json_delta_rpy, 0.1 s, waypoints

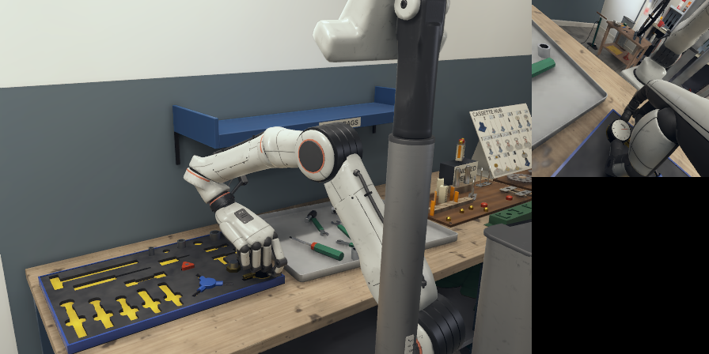R 519 99 843, 0 -13 -99, -92 -39 5, 24, tips 24 34 155, 24 94 156, 9 64 89, -14 61 79, -31 60 72. Base. Camera -508 545 1436, 87 -39 -29, -41 -91 -1

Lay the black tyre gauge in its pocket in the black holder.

{"arm": {"position": {"x": 0.1, "y": -0.2, "z": -0.9}, "rotation": {"roll": 0.1, "pitch": -0.1, "yaw": 0.0}, "grip": 0.06, "thumb": {"thumb_x": 0.8, "thumb_y": 7.5, "thumb_z": -1.8}, "index": {"index_x": 1.0, "index_y": -7.4, "index_z": -2.8}, "middle": {"middle_x": 0.0, "middle_y": 0.1, "middle_z": 0.0}, "ring": {"ring_x": -0.2, "ring_y": 0.4, "ring_z": -0.4}, "little": {"little_x": 0.8, "little_y": -0.7, "little_z": 0.0}}, "base": {"forward": 0.2, "left": -0.1, "turn_left": 0.0}}
